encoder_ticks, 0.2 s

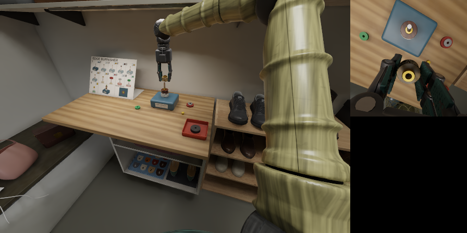R joints 144 27 25 78 -37 -77 -130, 834 -328 236, -1 0 -100, -54 -84 1, 38. Torso joints 439. Head -27 36. Camera 128 -39 503, 72 -36 -59, -45 -89 0
3684,2353,2334,2939,1631,1168,565,38,439,1745,2458

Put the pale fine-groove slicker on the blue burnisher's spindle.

3622,2331,2344,2824,1640,1137,522,33,439,1745,2458
